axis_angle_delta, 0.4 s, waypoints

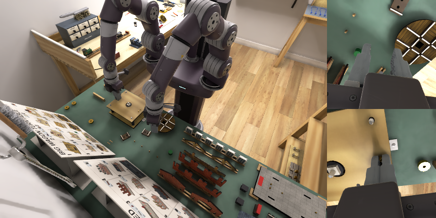R 355 -228 836, 1 3 -100, 1 -100 -3, 4. L 416 91 892, -1 0 -100, -92 -39 0, 34. Base. Camera 731 349 1508, -52 -36 -77, -58 82 1

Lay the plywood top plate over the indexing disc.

right position: 0.0 0.1 -0.2; rotation: 0.00 0.99 -0.13 0.3; gripper: 1.7
left position: 0.0 0.4 0.8; rotation: 0.54 0.28 -0.79 0.1
base: 0.0 0.0 0.0
